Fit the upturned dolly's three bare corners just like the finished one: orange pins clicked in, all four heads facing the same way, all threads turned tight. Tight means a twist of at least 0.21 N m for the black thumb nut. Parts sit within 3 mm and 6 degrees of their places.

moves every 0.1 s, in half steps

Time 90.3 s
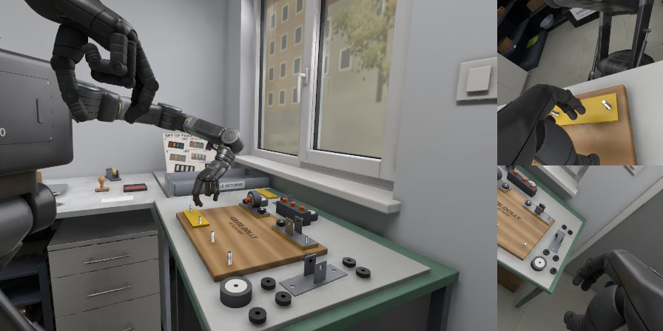C509 R457500331500600500591500542037t515521624i524572625m506573625r490540566l478539559e376438270 L466567469498600503557499582058t515490625i524417626m506417625r490460566l479461559e419497514

L545488577499426498500
L545490577500426497500
L546492574502428499500
L547494576502426499500
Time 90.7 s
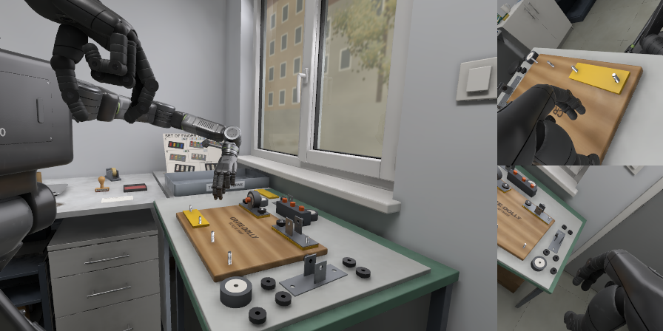C509 R457500331500600500591500542037t515521624i524572625m506573625r490540566l478539559e376438270 L476565485498600501508499600058t515490625i524417626m506417625r490460566l479461559e412495518

L547496576500426497500
L546498574500428497500
L547498576502426499500
L546496574502426499500
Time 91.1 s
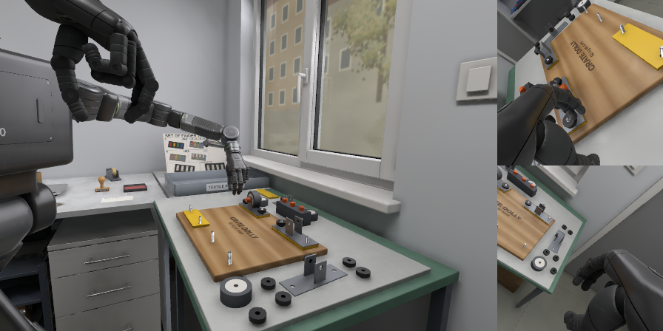C509 R457500331500600500591500542037t515521624i524572625m506573625r490540566l478539559e376438270 L486565501498600500456499590058t515490625i524417626m506417625r490460566l479461559e407494519

L546496574502426499500
L546496574500428497500
L547498576500426497500
L547498576503426497500
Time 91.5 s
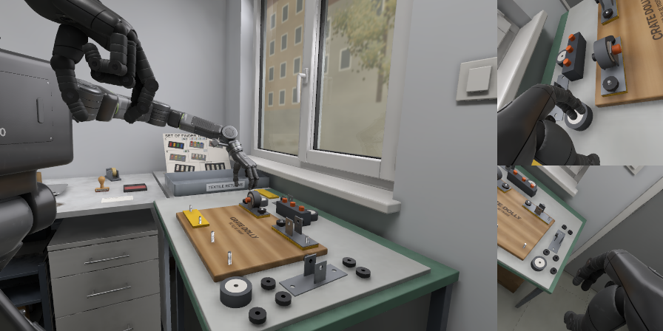C509 R457500331500600500591500542037t515521624i524572625m506573625r490540566l478539559e376438270 L496565517499600499416500554058t515490625i524417626m506417625r490460566l479461559e406493520

L547498576504426499500
L547498573502428499500e518498493
L547498573502426499500e528496489
L549496572502428499500
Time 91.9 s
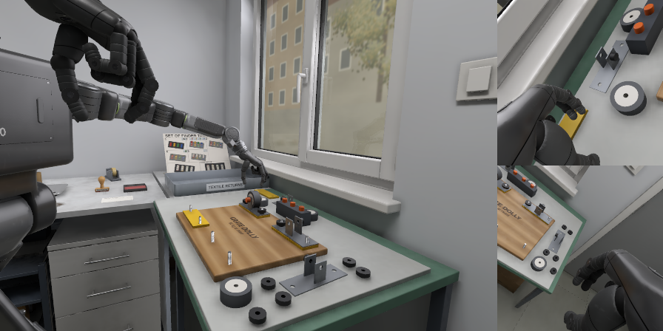C509 R457500331500600500591500542037t515521624i524572625m506573625r490540566l478539559e376438270 L506565533500600499400500505058t515490625i524417626m506417625r490460566l479461559e410493518

L546496571503430500500
L543498568503432500500
L534498552504446499500
L526498536503462500500
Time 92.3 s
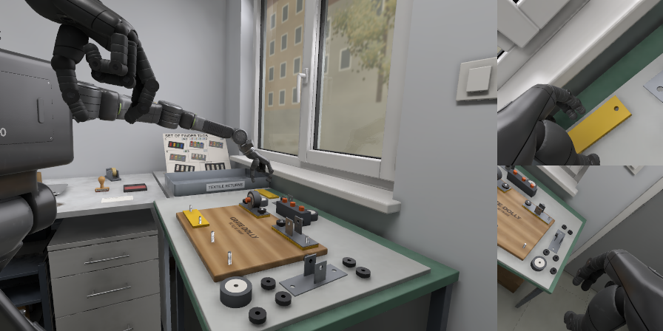C509 R457500331500600500591500542037t515521624i524572625m506573625r490540566l478539559e376438270 L514565546500600500408500462058t515490625i524417626m506417625r490460566l479461559e419495514

L513496518503480500500
hold
hold
hold
hold
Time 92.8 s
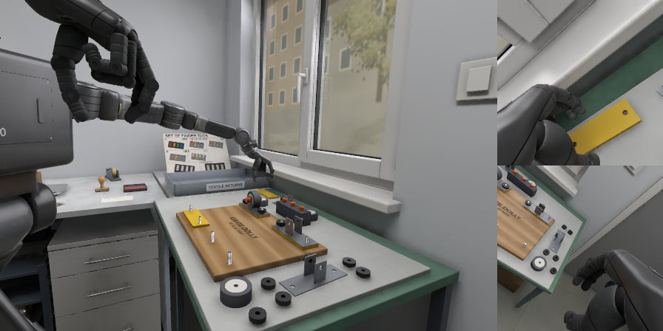C509 R457500331500600500591500542037t515521624i524572625m506573625r490540566l478539559e376438270 L516565547500600500410500457058t515490625i524417626m506417625r490460566l479461559e422495512

hold
hold
L500498497
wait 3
L496518498500498500500
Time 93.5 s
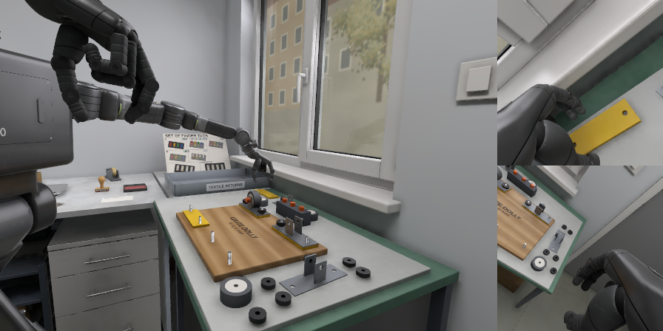C509 R457500331500600500591500542037t515521624i524572625m506573625r490540566l478539559e376438270 L516565547500600501410500457058t515490625i524417626m506417625r490460566l479461559e422496512

L496540498
L497554497
L499552498
L499544498500500500500
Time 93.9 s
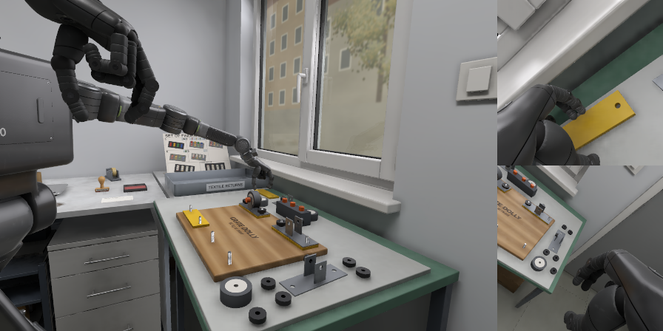C509 R457500331500600500591500542037t515521624i524572625m506573625r490540566l478539559e376438270 L515575547500600500410500456058t515490625i524417626m506417625r490460566l479461559e425500509

L499536498
L499520498
hold
hold
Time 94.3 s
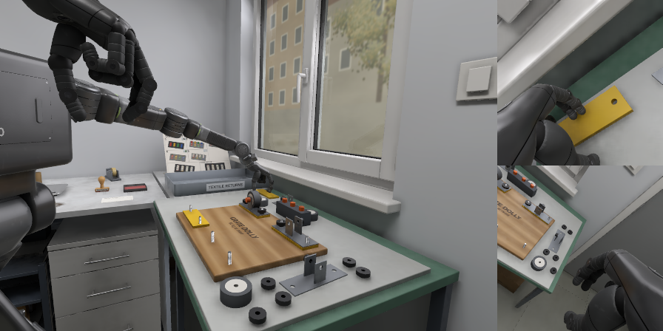C509 R457500330501600500591500542037t515521624i524572625m506573625r490540566l478539559e376438270 L515578547502600501410502456058t515490625i524417626m506417625r490460566l479461559e426503508

Li500499500
L497508497
L497504497498502507500i500498500
L499498496497502508500m500500501
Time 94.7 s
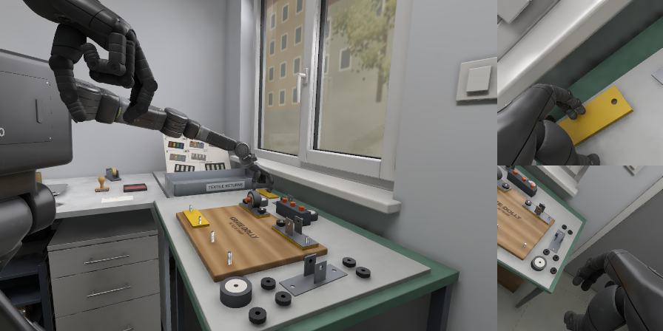C509 R457500331500600500591500542037t515521624i524572625m506573625r490540566l478539559e376438270 L515578547501600500410501456058t515490625i524417625m506417625r490460566l479461559e426503508

L499496496i500498500m500500501
hold
Li500500499
Li500501500
Lt500503500i500498500m501496501
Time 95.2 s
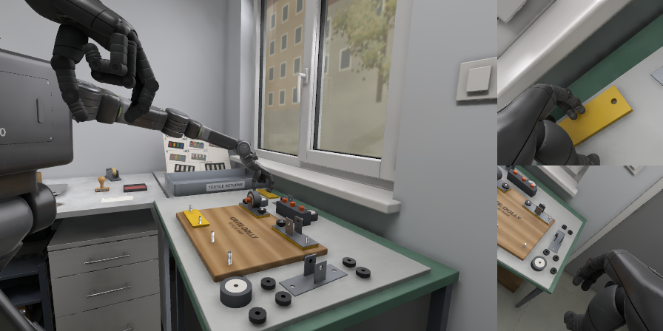C509 R457500331500600500591500542037t515521624i524572625m506573625r490540566l478539559e376438270 L515578547499600499410499457059t515490625i524416625m506416625r490460566l479461559e427503507

Lt500509500i500492501m501490501
Lt500514500i500487500m501482500
Lt500517499i500487500m500474498
Lt500514499i500487499m500474497
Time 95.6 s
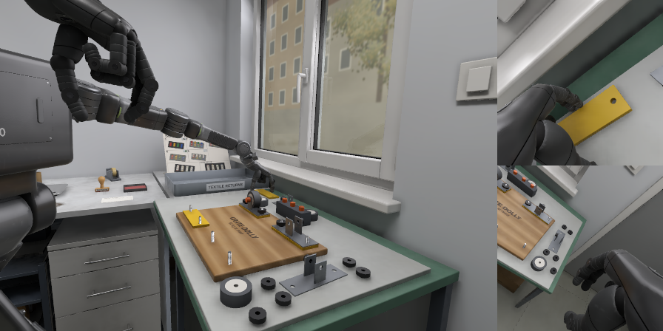C509 R457500331500600500591500542037t515521624i524572625m506573625r490540566l478539559e376438270 L515578547498600499410498457093t515506624i524401626m507395625r490460566l479461559e427503507

Lm500490499
Li500496499m500503500
Lm500508502
hold
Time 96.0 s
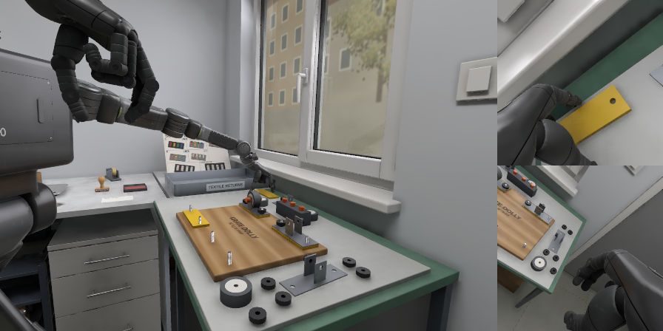C509 R457500331500600500591500542037t515521624i524572625m506573625r490540566l478539559e376438270 L515578547498600499410498457096t515512623i524398626m507393625r490460566l479461559e427503507

hold
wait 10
L499498498
L499502498
L499506498
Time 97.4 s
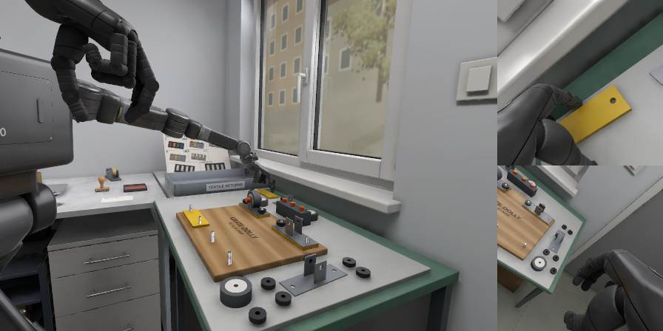C509 R457500331500600500591500542037t515521624i524572625m506573625r490540566l478539559e376438270 L515579547498600499410498457096t515512623i524399626m507395626r490460566l479461559e427503507

L499510498
L499510498
L499508496
L497508497501500502500i500496499
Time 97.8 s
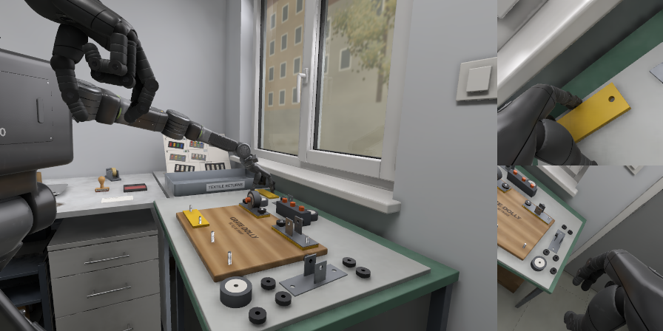C509 R457500331500600500591500542037t515521624i524572625m506573625r490540566l478539559e376438270 L515580547499600499410499457096t515512623i524398626m507395625r490460566l479461559e428505506

L497508497m499500500
Li500495499
hold
hold
Lt500494502i500502501m500503501
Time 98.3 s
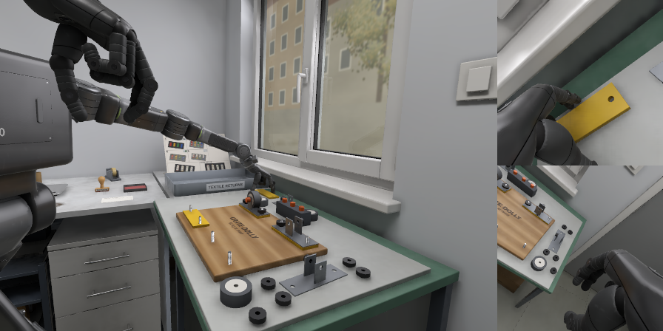C509 R457500331500600500591500542037t515521624i524572625m506573625r490540566l478539559e376438270 L516581547499600500410500457096t515512623i524394624m506395625r490460566l479461559e428505506

Lt500489501i500508501m500509500
Lt500486501i500512501m500513500
Li500513500m500501500
Li500504501m500500501
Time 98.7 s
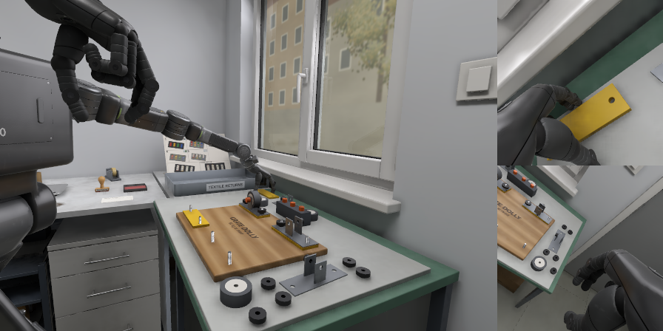C509 R457500331500600500591500542037t515521624i524572625m506573625r490540566l478539559e376438270 L516581547500600500410500457088t515501625i524400624m506397624r490460566l479461559e428505506

Li500500501
Lt500493499
Lt500490500
Lt500494501i500505501m500505501
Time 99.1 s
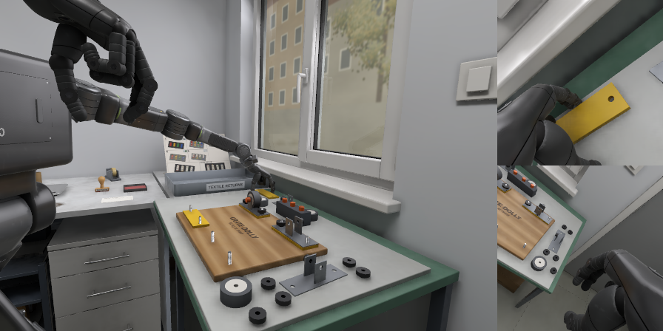C509 R457500331500600500591500542037t515521624i524572625m506573625r490540566l478539559e376438270 L515581547499600500410499457086t515497624i524400625m506394625r490460566l479461559e428505506

Lt501483500i499511501m500511501r500500498l500500498
Lt502473498i499516502m500516501r500500497
Lt502471498i499516502m500517501l501500497
Lr500500497
